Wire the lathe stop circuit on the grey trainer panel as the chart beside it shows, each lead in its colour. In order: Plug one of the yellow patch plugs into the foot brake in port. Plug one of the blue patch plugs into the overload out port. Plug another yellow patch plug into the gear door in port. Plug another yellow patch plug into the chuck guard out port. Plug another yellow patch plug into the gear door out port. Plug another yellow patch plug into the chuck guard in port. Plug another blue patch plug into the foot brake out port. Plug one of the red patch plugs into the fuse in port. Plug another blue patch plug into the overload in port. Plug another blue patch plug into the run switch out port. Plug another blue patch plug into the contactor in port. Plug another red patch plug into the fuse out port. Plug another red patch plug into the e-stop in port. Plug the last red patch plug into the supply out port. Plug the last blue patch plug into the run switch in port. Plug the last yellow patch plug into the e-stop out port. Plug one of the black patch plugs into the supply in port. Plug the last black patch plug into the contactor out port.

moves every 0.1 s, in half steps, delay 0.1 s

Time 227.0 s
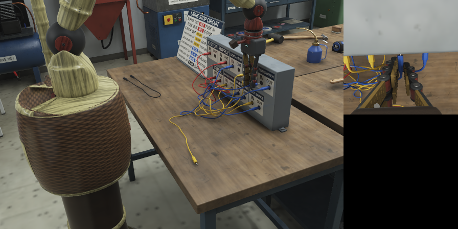C528 R571630552500600500538500408010e486498540

R507494504
R509496505
R507498504
R508498502
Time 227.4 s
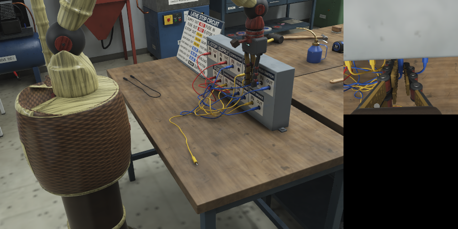C528 R573629553500600500538500408010e487499540

R508496502
R505496504
hold
hold
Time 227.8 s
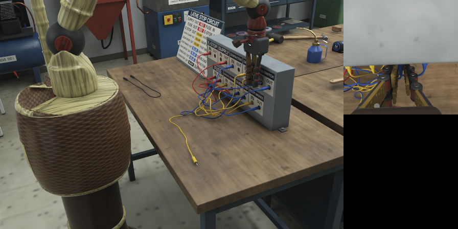C528 R574630553499600500538500408010e488500541

R509494505
R517494507501500496500
R518494510
R520494510
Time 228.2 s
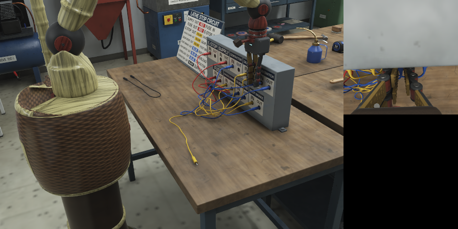C528 R575630554499600500538500408010e489501541

hold
hold
R507494504
R499494502
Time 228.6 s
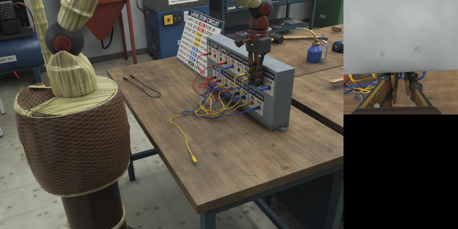C528 R576630554499600500538500408010e490502542

R496494499501500498500
R494494498
hold
R494494500500500500500
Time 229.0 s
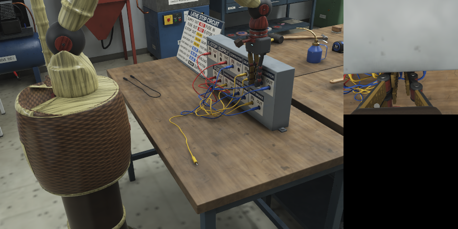C528 R576630554500600500538500408010e489501541

hold
hold
R496496501500500500515
hold
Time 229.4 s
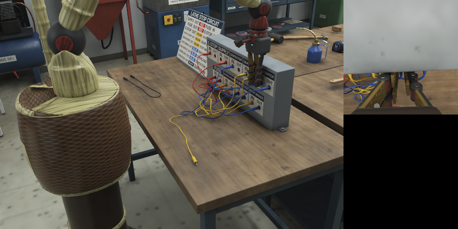C528 R576630554500600500538500408010e489500541

hold
hold
hold
hold
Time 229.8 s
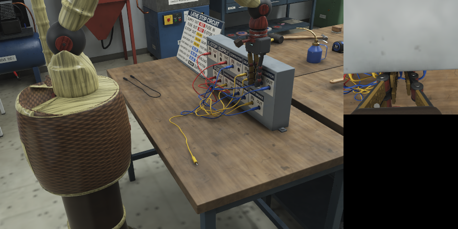C528 R576630554500600500538500408015e489501541

R498498499
hold
hold
hold
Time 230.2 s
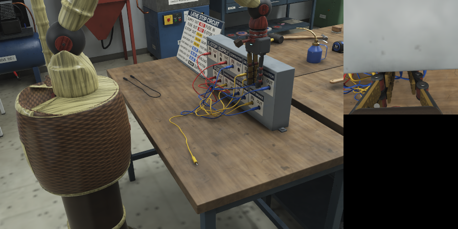C528 R576630554500600500538500408025e489501541

hold
R489476496
R474458490
R445452474500502500500
R418466459502508501500
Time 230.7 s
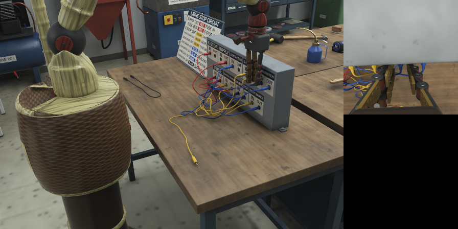C528 R574626553500600500538500408025e486497540

R413492443502526501500
R417518430499546502500
R426538424499560504500
R432544422499564502500
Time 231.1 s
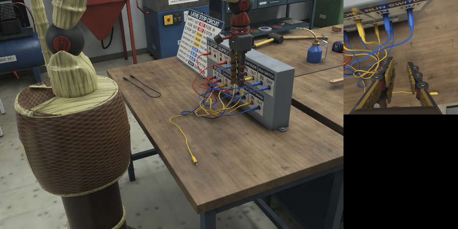C528 R556624541501600501519500402025e475488534

R431546419499566502500
R427544420499566502500
R427544420497566501500
R429542421498564499500
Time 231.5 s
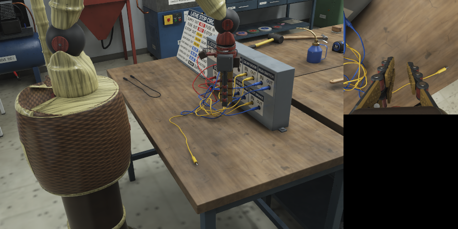C528 R541635524500600501470501405025e471487526

R431544421498564499500
R430544423499564502500
R431544426499564502500
R434540429497560501500
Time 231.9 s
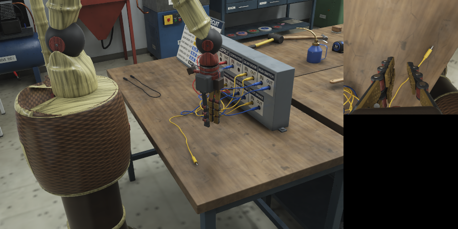C528 R526645507500600501428501430025e468488517

R447532443497548501500
R462522461498534499500
R481510481498518499500
R493500496
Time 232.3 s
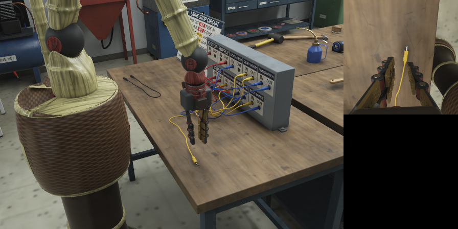C528 R514653494500600501408500462025e468491509

hold
hold
R494512506498504499500
R488530513498508499500
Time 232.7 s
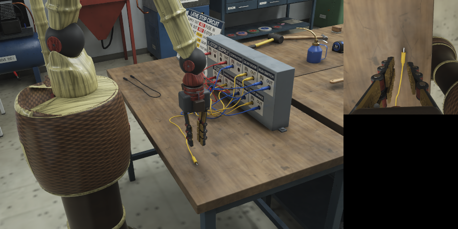C528 R514653494500600501407500464025e468491509

R484550518499512502500
R486562517500512500500
R491560508498508499500
R495546496
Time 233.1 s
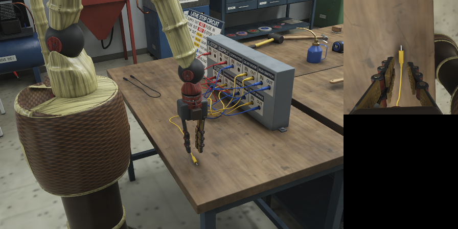C528 R511664497499600500404499471025e474498509

R498530493
R499518496501500498500
hold
R496504501
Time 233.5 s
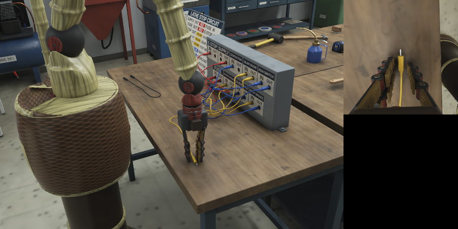C528 R512672496499600500404499473025e478504507

hold
hold
R496502501500500500490
R496500501500500500490
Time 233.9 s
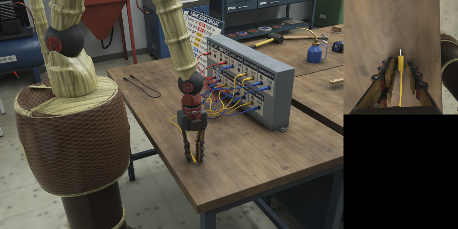C528 R511672496500600500404500473025e478504507

R496500501500500500490
hold
R496500501500500500479
R496498501
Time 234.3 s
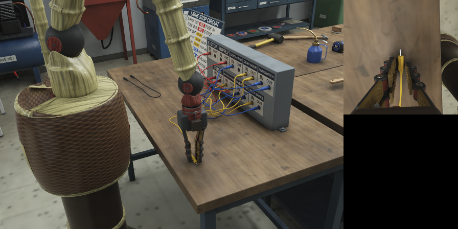C528 R511672496500600500404500473015e478504507

hold
hold
hold
hold
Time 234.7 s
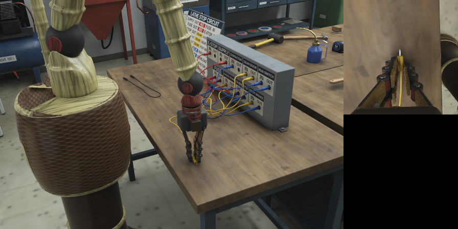C528 R511672496500600500404500473011e478504506

hold
hold
hold
R497498501
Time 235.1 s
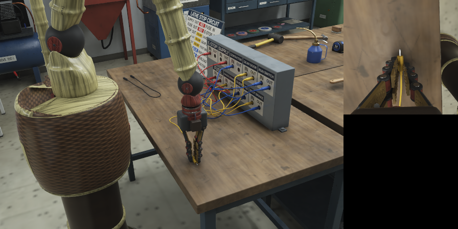C528 R511672496500600500404500473010e478504506

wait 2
R499470502500496500500
R503440505500492500500
R505412518500482500500
R500400540500472500500
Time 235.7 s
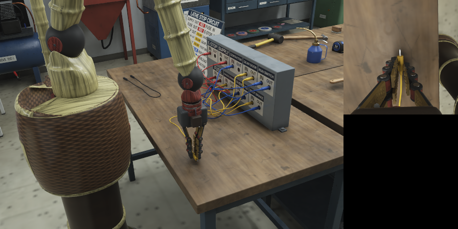C528 R512666496500600500405500470010e475499508

R491416575499462502500
R483440606499454502500
R479454619501450503500
R478456621502450501500
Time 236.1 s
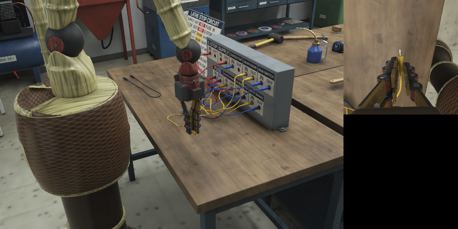C528 R510649511500600498416499445010e464486520

R478458621504450501500
R476458621504450501500
R478458621504450501500
R480462624504452501500
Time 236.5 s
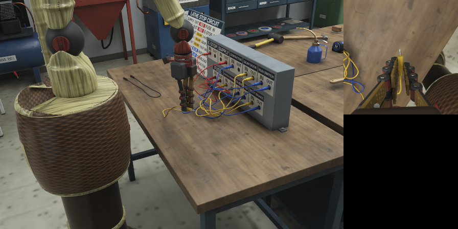C528 R507640537500600498442499419010e454480533

R485464625503454503500
R488468624503454503500
R492472625504454501500
R492474625504456501500
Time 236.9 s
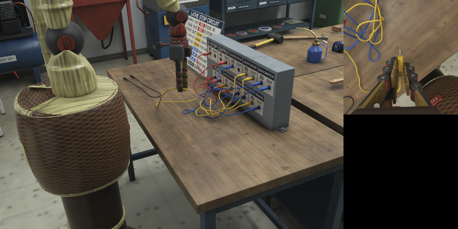C528 R503633564500600498474498403010e448477544

R494476626504458501500
R497478627504458501500
R497482627503460503500
R502482626503460503500
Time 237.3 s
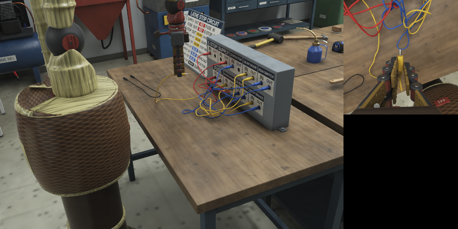C528 R503628592500600498506498400010e447478555

R516484622504464501500
R531488619504470499500
R555494610503478499500
R576502598502486501500
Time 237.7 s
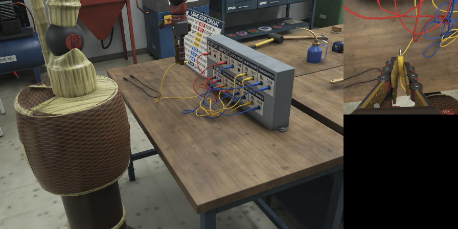C528 R506625619500600499532499405010e451483568

R592512582
R595518564503496499500
R582518541
R560514523503500497500
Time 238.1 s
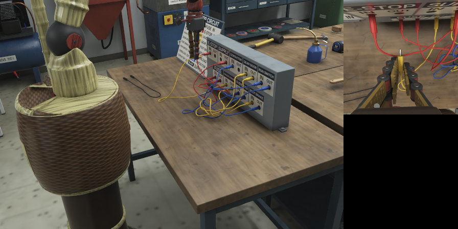C528 R525628637498600498539499408010e464495581

R530506510
hold
hold
R499498497
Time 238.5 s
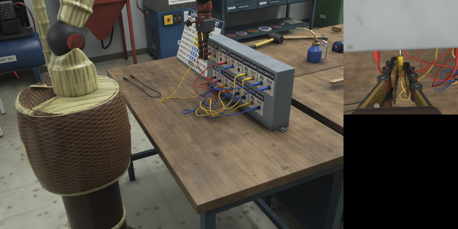C528 R534631641499600499539500408010e469500583

hold
R503500497
R504498495
hold
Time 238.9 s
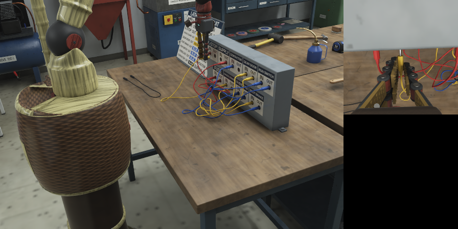C528 R534631641500600499539499408010e469501583

R499496496
hold
hold
R505492497
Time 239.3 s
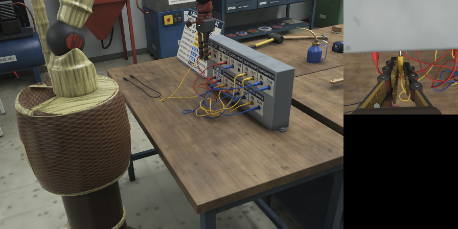C528 R534631640500600499539500408010e469501583

R511486499
R513488500
R510494501
R510496501501500498500
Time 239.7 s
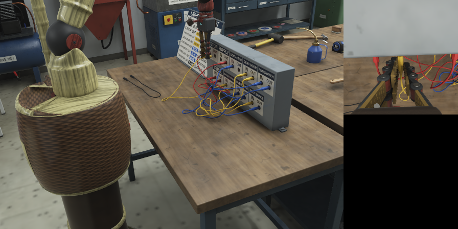C528 R536630641500600499539500408010e470501583

R510496501
R508496501
R508494502
R508494502
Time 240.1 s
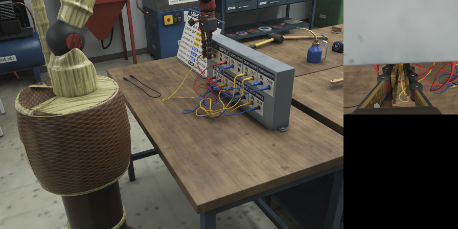C528 R538630642500600499539499408010e471502584

hold
hold
hold
R506494500
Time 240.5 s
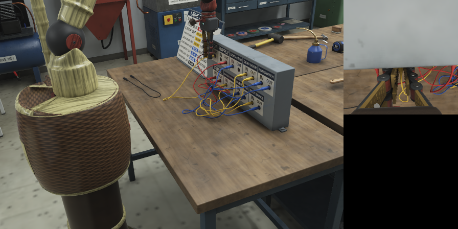C528 R539630642500600499538499408010e472503584

R513492504503500497500
R519492506
R523492507
R520492509502500494500
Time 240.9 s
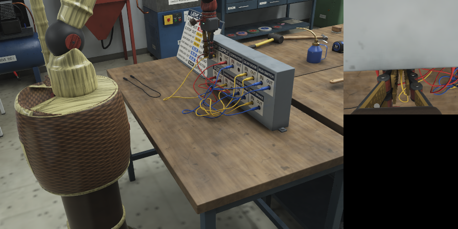C528 R540630642500600499538500408010e473504585

hold
R508494502503500497500
R502494501
R499494497503500499500
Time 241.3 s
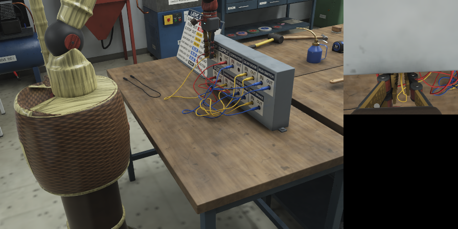C528 R541630643500600499538499408010e473505585

R497494497
hold
R497494497
hold
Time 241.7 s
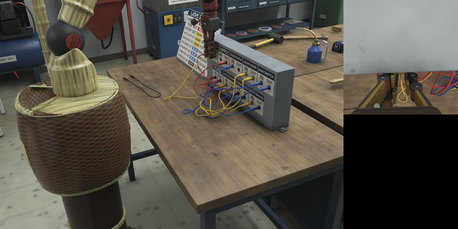C528 R541630643500600500538500408010e473504584

hold
R499496497500500500515
hold
R499498496
